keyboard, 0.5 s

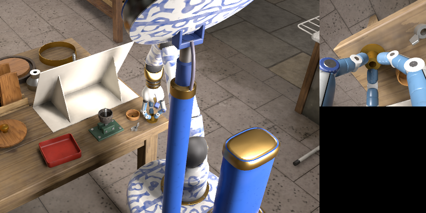R 19 1131 1366, 1 100 -1, -94 1 34, 17, tips 0 -16 145, 14 8 145, -15 8 145. Base. Camera 1968, 3 62 78, 100 -4 0

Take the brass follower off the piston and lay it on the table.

> f4 x15 thumb 0 -3 2 index 3 3 3 middle -4 2 3
